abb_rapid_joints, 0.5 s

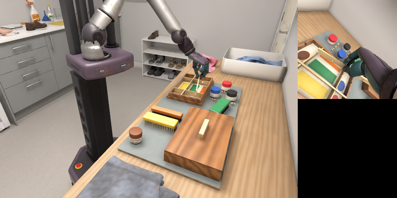R joints -80 42 -31 109 -19 -3 48, 389 415 931, 5 2 -100, 83 56 5, 0, tips 15 38 124, 23 53 125, 6 53 125, -10 43 56, -22 41 51. Torso joints 730. Base. Camera 963 -409 1359, -66 55 -51, 64 77 0
MoveAbsJ [-79.9,41.6,-30.6,109.0,-18.9,-2.9,47.6], vmax, fine, tool0;
g_MoveTo 0.1;
Set_thumb [15.2,38.1,124.0];
Set_index [23.3,53.2,125.3];
Set_middle [6.2,53.2,125.0];
Set_ring [-10.0,43.4,55.5];
Set_little [-21.7,41.4,50.7];
Set_torso [730.1];
Set_base [0.0,0.0,0.0];

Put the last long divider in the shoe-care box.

MoveAbsJ [-94.1,55.7,-38.9,98.4,-6.0,6.1,58.8], vmax, fine, tool0;
g_MoveTo 0.0;
Set_thumb [16.7,52.7,118.3];
Set_index [21.7,45.6,122.4];
Set_middle [5.8,46.0,122.0];
Set_ring [-10.1,43.7,55.3];
Set_little [-21.0,40.5,51.3];
Set_base [0.0,-0.1,0.0];
